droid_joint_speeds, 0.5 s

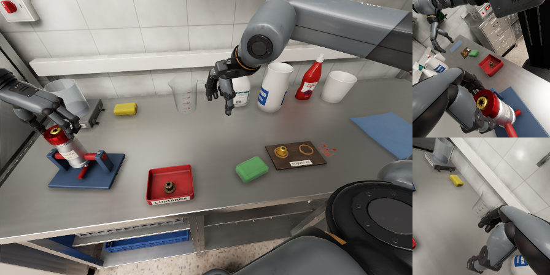R joints 69 104 -50 121 -88 66 -143, 485 -235 232, 0 0 -100, 100 8 0, 67, tips 17 5 124, 27 88 125, 6 88 124, -16 89 121. L joints 87 62 -71 73 135 -93 -80, 594 201 190, -1 1 -100, 41 91 0, 57, tips 17 -8 124, 27 -82 125, 6 -82 125, -14 -43 56. Torso joints 636. Base. Head -24 46. Camera 126 -34 512, 64 -28 -72, -40 -92 0

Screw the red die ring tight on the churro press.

[-0.01, -0.01, 0.00, -0.01, 0.00, 0.00, -0.01, 0.30, 0.000, 0.000, 0.000, 0.000, 0.000, 0.000, 0.000, 0.000, 0.000, 0.000, 0.000, 0.000, 0.19, 0.68, -0.42, 1.11, -0.67, 1.34, 2.14, 0.32, -0.002, 0.007, 0.000, 0.002, -0.008, 0.000, 0.000, -0.008, 0.000, 0.000, 0.004, 0.016, 0.001, 0.000, 0.000, 0.000, 0.00, 0.00]
